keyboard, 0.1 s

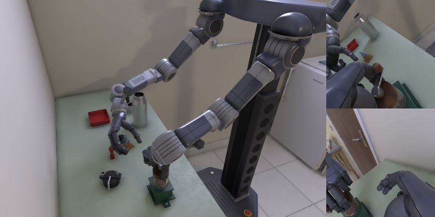R -110 580 647, 65 57 -50, -60 0 -80, 56, tips 15 11 124, 24 82 125, 6 82 125, -10 40 66, -22 39 60. L -2 606 554, 0 100 0, 31 0 -95, 49, tips 16 -14 124, 24 -78 125, 6 -78 125, -10 -40 62, -21 -39 56. Base. Camera 1575, 1 54 84, 100 -1 0

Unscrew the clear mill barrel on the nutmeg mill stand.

L> x15 ring 0 0 -2 little -1 0 -2
